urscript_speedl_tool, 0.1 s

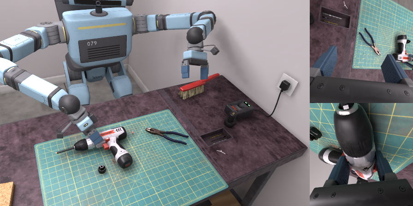R -175 768 682, 53 83 -16, -44 44 79, 55. L 225 570 888, 6 77 -63, -87 -27 -41, 94. Camera 1712, 6 64 77, 100 -9 0

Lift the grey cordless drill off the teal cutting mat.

speedl(in_tool([-0.008, -0.003, 0.005, -0.02, 0.07, -0.01]), a=5) # right
rq_move(215) # right
speedl(in_tool([0.000, 0.000, 0.000, 0.00, 0.00, 0.00]), a=5) # left
rq_move(0) # left
